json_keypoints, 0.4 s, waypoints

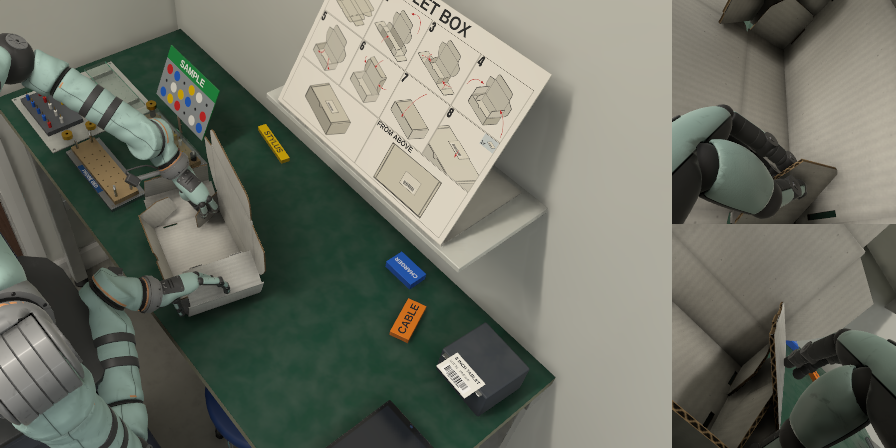R 363 -46 64, 40 -10 -91, 88 -23 41, 81, tips 12 -8 104, 18 88 104, 3 88 105. L 491 158 40, 21 5 -98, -27 96 -1, 0, tips 13 -35 103, 18 -43 105, 1 -44 104. Base. Camera 11 -763 1216, 45 47 -76, 77 -63 6
{"right": {"points": [314.8, -33.7, 173.3, 318.1, -33.9, 43.2, 406.9, -57.3, 84.5], "thumb": [12.5, -8.2, 104.0], "index": [17.5, 88.4, 104.5], "middle": [3.1, 87.7, 105.0]}, "left": {"points": [465.9, 151.8, 156.8, 488.0, 167.4, 39.4, 493.4, 148.2, 39.6], "thumb": [12.5, -34.6, 103.2], "index": [17.7, -43.4, 104.8], "middle": [1.2, -44.2, 103.6]}, "base": [0.0, 0.0, 0.000]}

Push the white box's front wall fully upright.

{"right": {"points": [316.0, -33.8, 172.2, 319.3, -34.7, 42.2, 408.3, -57.1, 83.5], "thumb": [12.5, -7.4, 104.5], "index": [18.5, 87.3, 104.5], "middle": [3.2, 87.0, 105.0]}, "left": {"points": [468.3, 152.6, 149.1, 489.2, 169.2, 31.6, 494.7, 149.9, 31.6], "thumb": [18.8, -64.6, 85.3], "index": [15.5, -22.4, 92.8], "middle": [4.5, -34.6, 99.1]}, "base": [0.5, -0.5, 0.000]}
